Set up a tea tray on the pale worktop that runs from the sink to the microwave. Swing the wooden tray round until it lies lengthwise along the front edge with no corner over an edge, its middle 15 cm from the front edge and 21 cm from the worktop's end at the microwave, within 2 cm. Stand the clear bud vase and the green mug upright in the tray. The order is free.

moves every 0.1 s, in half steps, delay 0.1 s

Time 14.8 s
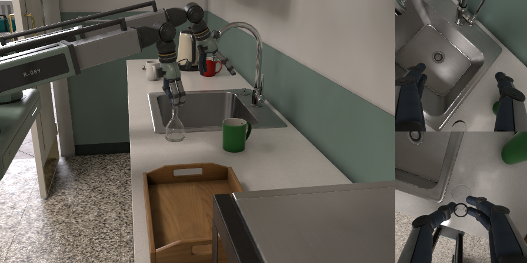C521 R481608606512599507552500415016t500484646i512517647m488517647e453552588 L519593658537590522572487432126t500575645i512427647m488426647e473543639

Rt500505500i500494500m500494500
Rt500499500i500494500m500494500
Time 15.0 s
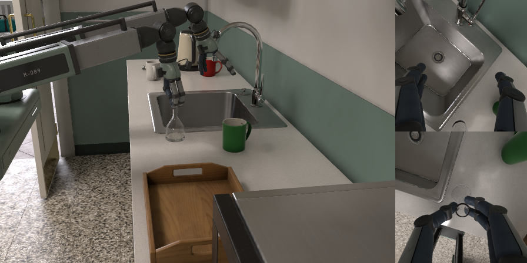C521 R481608606512599507552500415012t500486645i512514647m488514647e453552588 L519593658537590522572487432126t500575645i512427647m488426647e473543639

Rt500499499i500499499m500497499
Rt500506498i500497498
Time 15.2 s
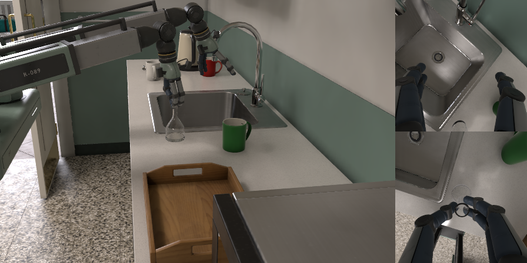C521 R481608606512599507552500415010t500485646i512512648m488511647e453552588 L519593658537590522572487432126t500575645i512427647m488426647e473543639

Rt500511496i500495498m500497498
Rt500513495i500493497m500495497
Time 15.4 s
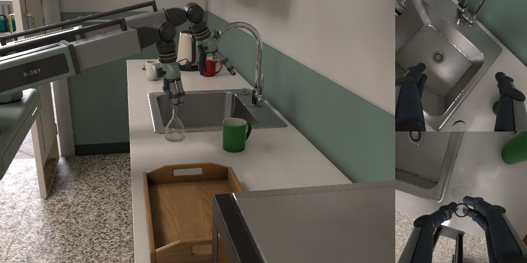C521 R481608606512599507552500415008t500486645i512512647m488511647e453552588 L519593658537590522572487432126t500575645i512427647m488426647e473543639

R499486498t500511496i500492497m500493497
R501472497t500509496i500491496
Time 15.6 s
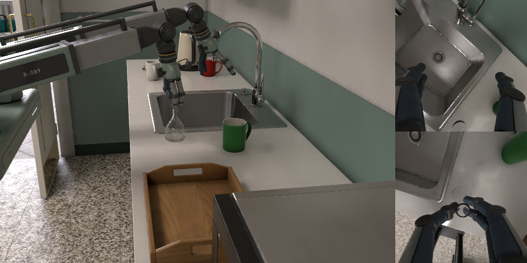C521 R481608606512599507552500415007t500488645i512512647m488511646e453552588 L519593658537590522572487432126t500575645i512427647m488426647e473543639

R500450491
R502438484
